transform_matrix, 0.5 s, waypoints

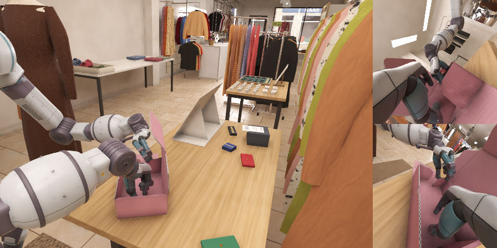R 738 -82 23, 8 -4 -100, 34 94 0, 18, tips 21 32 153, 23 86 154, 8 54 93. L 749 61 72, 51 -59 -63, 5 74 -67, 33, tips 23 -21 138, 24 -95 139, 8 -54 93. Base. Camera 885 -743 581, 0 92 -38, 100 1 4
right matrix: -0.936 0.342 0.084 0.738 0.340 0.940 -0.035 -0.082 -0.091 -0.004 -0.996 0.023; gripper: 0.018; thumb: 0.021 0.032 0.153; index: 0.023 0.086 0.154; middle: 0.008 0.054 0.093
left matrix: -0.861 0.046 0.507 0.749 -0.309 0.744 -0.592 0.061 -0.405 -0.666 -0.626 0.072; gripper: 0.033; thumb: 0.023 -0.021 0.138; index: 0.024 -0.095 0.139; middle: 0.008 -0.054 0.093
base: 0.000 0.000 0.000

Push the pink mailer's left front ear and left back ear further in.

right matrix: -0.937 0.341 0.082 0.737 0.340 0.940 -0.026 -0.082 -0.086 0.004 -0.996 0.011; gripper: 0.023; thumb: 0.024 0.027 0.153; index: 0.022 0.087 0.155
left matrix: -0.961 -0.097 0.259 0.714 -0.225 0.821 -0.525 0.149 -0.162 -0.563 -0.810 0.069; index: 0.023 -0.095 0.139
